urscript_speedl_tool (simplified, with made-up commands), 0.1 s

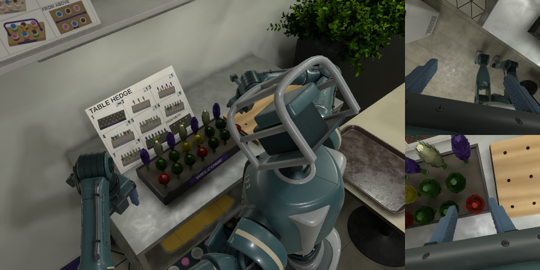R 78 864 966, -22 94 27, 75 -1 66, 51. L -256 713 423, -1 100 0, 53 0 85, 110. Base. Camera 1897, -5 71 70, 100 6 0

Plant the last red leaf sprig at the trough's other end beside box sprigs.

right: speedl(in_tool([0.027, 0.002, -0.083, 0.00, 0.00, 0.00]), a=5)
right: rq_move(136)
left: speedl(in_tool([0.000, 0.000, 0.000, 0.00, 0.00, 0.00]), a=5)
left: rq_move(0)
set_base([0.000, 0.000, 0.00])
